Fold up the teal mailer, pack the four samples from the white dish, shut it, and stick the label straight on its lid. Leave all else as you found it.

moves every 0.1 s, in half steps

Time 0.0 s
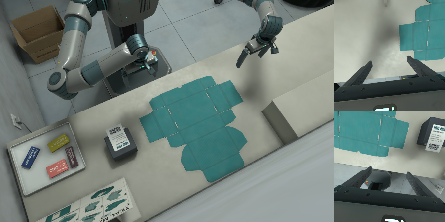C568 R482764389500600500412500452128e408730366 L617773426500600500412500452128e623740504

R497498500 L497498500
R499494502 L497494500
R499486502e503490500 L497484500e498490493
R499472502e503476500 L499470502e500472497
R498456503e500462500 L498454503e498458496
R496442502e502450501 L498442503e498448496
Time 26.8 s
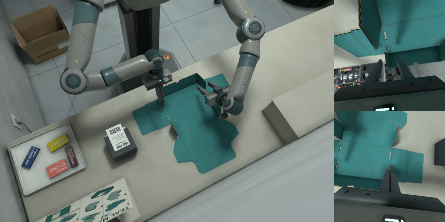C568 R508797378515594469410500457002e418731370 L562794399468565569409500458052e602724433

R504512491527500513500 L548494401475500493500
R503512493525500512500 L549502404467500489500
R505514494524500511500 L548506406461500489500
R503514495521500512500 L550508406459498488500
R504514495519500511500 L551510405459498488500
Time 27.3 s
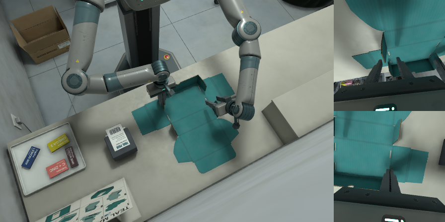C568 R508799376506599488410500457002e421728368 L572795378472581551410495457052e595718427

R503514495518500508500 L549508404459498488500
R502512496515500507500 L542506420466500488500
L526504453477500494500
L511502481
hold
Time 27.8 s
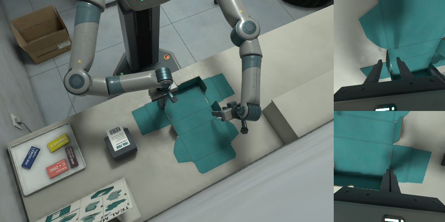C568 R509800375502600496410500457002e423728368 L579796366476590535410492458052e592715425

hold
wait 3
L499498506
hold
hold
hold
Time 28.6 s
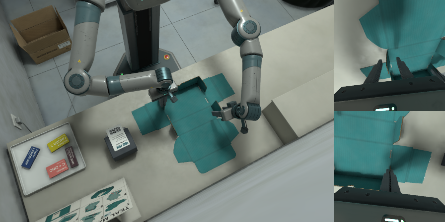C568 R509800375502600496410500457002e423728368 L579796366476591535410492458052e593715425

L499516513500498500500e498506504
L497532521500494500500e511514510
L497532521
L498518514500496500460
L499504506498500499460
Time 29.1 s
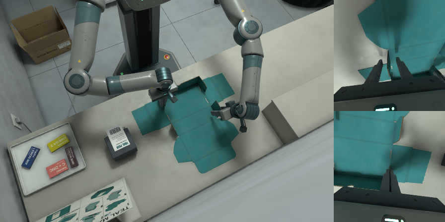C568 R509800375502600496410500457002e423728368 L579801368475591534411492456035e596717427

L498500504498500499465
hold
hold
L499494506491500496500
L498490508481500489500
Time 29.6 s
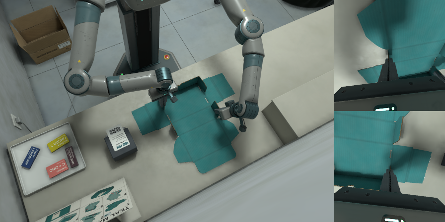C568 R509800375502600497410500457002e423728368 L578801368477592532410493456002e597716428

L497486512472500485500
L497484516466500484500
L494482517460500481500
L493482519456500480500
L491482520455500479500
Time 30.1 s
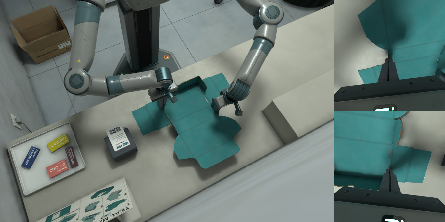C568 R509800375502600496410500457002e423728368 L577798371490599506410494457002e617709440

L491484520455502479500e559470554
L490486522455502479500e549474547
L489488524456502480500
R499504502 L487490523456502480500
L487492523456504480500
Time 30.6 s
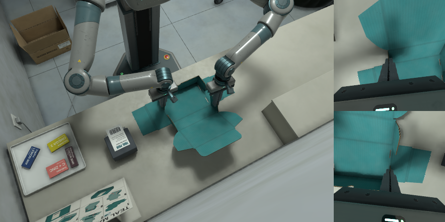C568 R509800375502600496410500457002e423728368 L575795375507596474409495459002e627704450

L486494525456504480500
L486496526456504480500
L486498526456504480500
L484500526457502478500e499552513
L485502524457502478500e493560510
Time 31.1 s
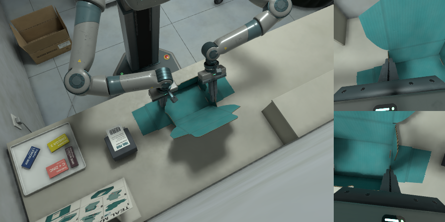C568 R509800375502600497410500456002e423728368 L573794380521580444408497461002e630712456

L485506524457502478500e488566508
L487508523457504478500e486572511
L487510523457504478500e480576510
L487512523459502479500e476578509
L487514523459502479500e470580508
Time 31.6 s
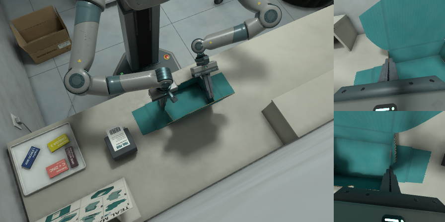C568 R509800375502600496410500457002e423728368 L571795384531554422407499462002e627727458

L488514521461502480500e468576507
L491512515472502485500e477554507
R500504500498502499540 Le486526502
R500504500498502499540 L496506505
R500502500498502499536
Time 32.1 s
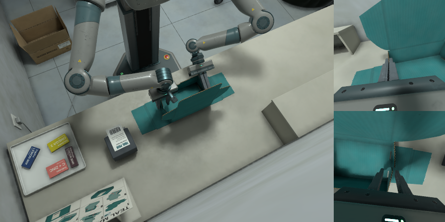C568 R509801375502600496410500457043e424728368 L569796386534539414407500463002e623736459

hold
hold
hold
R498500499496498498500
R503506488480498491500
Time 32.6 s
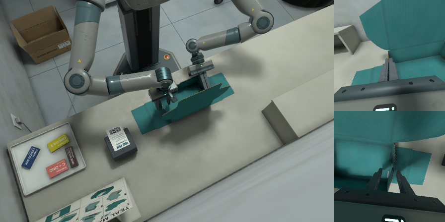C568 R509801375503600495410500457052e423728368 L569796386534539414407500463002e623736459

R510512474460498481500
R514514465444498474500
R518514462439496470500e472534518
R520516467450496475500
R519518474465498481500
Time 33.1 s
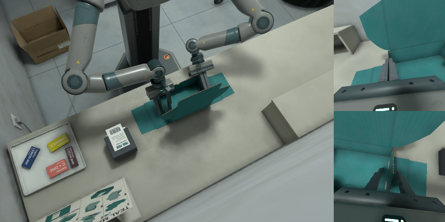C568 R512805367520590460410500455052e418733371 L569796386534539414407500463002e623737459

R514514484481500489500
R507508494491500496460
R503500499496500498460
R501500503498500499460
hold
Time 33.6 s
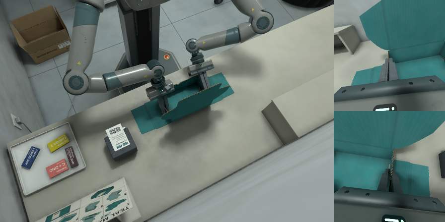C568 R513806366522586455410500456003e418736372 L569796386534539414407500463002e623737459

hold
hold
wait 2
L504506502499500497528
hold
hold
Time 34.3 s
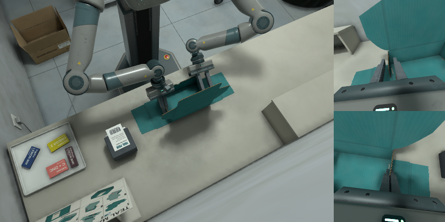C568 R513806366522586455410500456003e418737372 L569796386534539414407500463030e623736459

hold
L499496511512494503500
L490476526533486513500e504466482
L490452535556484522500e518446489
L496438538568488529500e537440511
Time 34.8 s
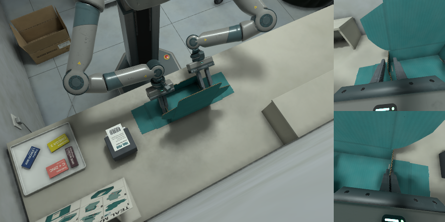C568 R513806366523586455410500455003e418736372 L568792390535558426410500457030e623733457

L513440539572496536500e558442542
L533448544569504545500e578430574
L553460551562508556500e594420610
L572476562551510566500e606422657
R500498500501500498500 L586492571541512574470e595436685
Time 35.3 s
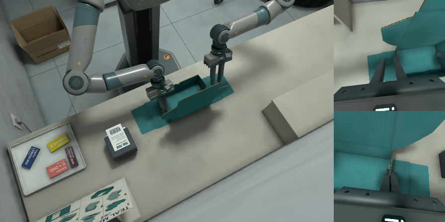C568 R513806366523586455410500455003e418736372 L577784400505592461410487458029e639718473

R499498502502500496500 L596504573530512573500
R497498501504500491500 L601512567518512570500
R497498501506500487500 L602522561510512564500
R498496499508500484500 L596534554503510559500
R498496499508500484500 L581546544498508552500
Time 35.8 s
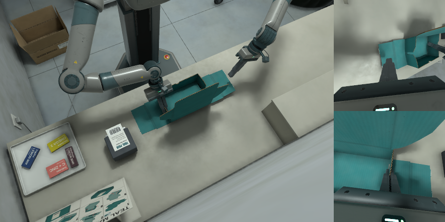C568 R513806366528586458411508456003e413736373 L598789414459587474421451462000e651713509

R498496499507500485500 L556562531492506545500
R497496501505500489500 L522578515489504539500
R496498500504500491500 L488584497487502532500
R497498501 L453570478490502522500
L427548466494500513500e483548457
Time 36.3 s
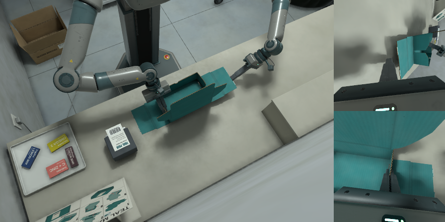C568 R513806366534585461411515456003e408736375 L599804414437572470436430468000e648724515

L409524458e486530445
R497498501500500500500 L403506457
R499500502497500507500 L409488458497500501500
R499502502493500515500 L422474464496500503530
R501506503490500522500 L437460470495500506500
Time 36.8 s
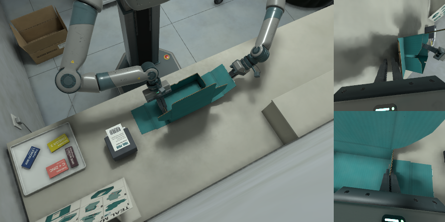C568 R513806366530586459411510456003e410736374 L581804406436570469437428469029e646728505

R503508504490500522500 L447456477495500511535
R500512504492500516500 L448462478495500511500
R498516504495500511500 L452466480496500509510
L464452483
L471440487497500501500e506474483
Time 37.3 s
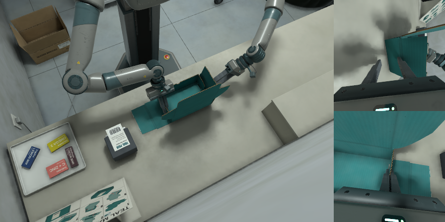C568 R514806366524586455411501455003e417737373 L572796401432565467442424471059e645729501

L470440484503500495500
L462456482507500485497
L451480477513502477500
L447502476517502468490
L448516478520502461500
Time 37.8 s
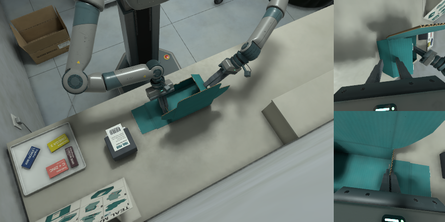C568 R513806366523586455410500455003e417737373 L564790397442576472432435466046e645721491

L457524482522500453500
R499516502 L472528489524500447500
L491530496527500442500
L504530502529500443500e443458376
L511532505528500445500
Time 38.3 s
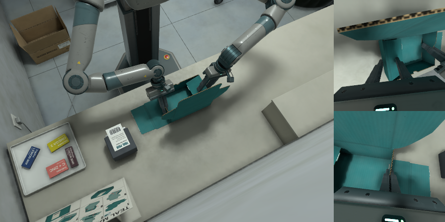C568 R513806366522586455410500456003e418737373 L560795396474596487414471458047e637714466

L515538507526500448500
L518544508523500451500
L518552508522500453500
L516548508519500460500
L509532504513500473500
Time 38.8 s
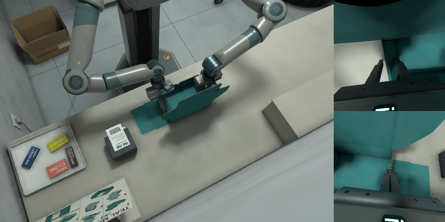C568 R513806366523586455410500455003e418737373 L563804397506600503410506456047e623711447

hold
hold
L505504504
L505504504
L505504504501500498463
